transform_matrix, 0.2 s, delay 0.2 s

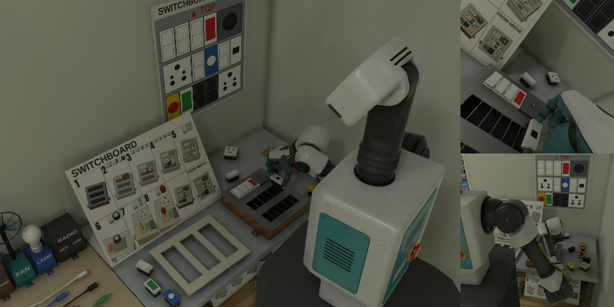R 382 -317 94, 0 0 -100, 99 -13 0, 24, tips 15 19 124, 15 73 125, 6 45 63, -10 43 56, -22 42 51. Base. Camera -187 604 1051, 50 -60 -63, -77 -64 0
matrix: 0.132 0.991 -0.001 0.382 0.991 -0.132 -0.001 -0.317 -0.001 -0.001 -1.000 0.094; gripper: 0.024; thumb: 0.015 0.019 0.124; index: 0.015 0.073 0.125; middle: 0.006 0.045 0.063; ring: -0.010 0.043 0.056; little: -0.022 0.042 0.051
base: 0.000 0.000 0.000

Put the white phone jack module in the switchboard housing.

matrix: 0.132 0.991 -0.001 0.384 0.991 -0.132 -0.001 -0.318 -0.001 0.000 -1.000 0.093; gripper: 0.009; thumb: 0.017 0.044 0.118; index: 0.018 0.049 0.118; ring: -0.010 0.042 0.056; little: -0.021 0.041 0.051
